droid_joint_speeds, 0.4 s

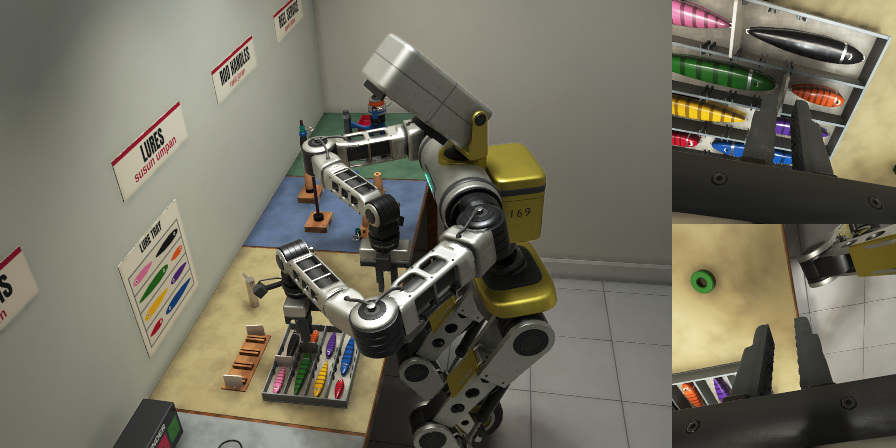R joints 89 0 -94 119 -93 87 44, 225 57 90, -1 0 -100, -96 26 0, 19. L joints 80 42 -87 107 -98 89 49, 422 154 65, -1 0 -100, -26 -96 0, 13. Torso joints 350. Base. Camera 337 1238 1033, -1 -84 -54, -99 7 -10

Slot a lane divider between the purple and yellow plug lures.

[0.00, 0.05, 0.00, 0.06, -0.01, 0.00, 0.00, 0.83, 0.08, -0.58, 0.04, -0.85, 0.03, 0.06, -0.08, 0.85, 0.000, 0.000, 0.000, 0.000]
